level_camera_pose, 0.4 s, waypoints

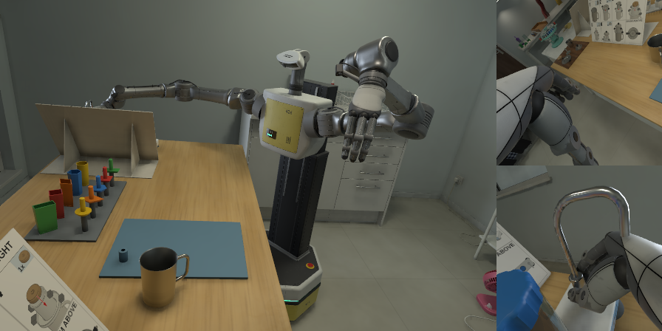R -712 519 1504, 13 64 -76, -97 -6 -22, 10, tips 16 37 134, 26 61 135, 7 66 135, -11 47 60. L 270 235 739, 0 100 0, 33 0 95, 104, tips 9 10 133, 25 -112 135, 6 -113 135, -11 -113 131. Base. Camera 601, 4 39 92, 99 -10 0
R322630626513564424403494478010t500500500i500500500m500500500r500500500 L568559435500600500533500595104t500500500i500500500m500500500r500500500 B500500500

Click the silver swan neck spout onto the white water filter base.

R322630626513563424403494479016t500497500i500504500m500503500r500499500
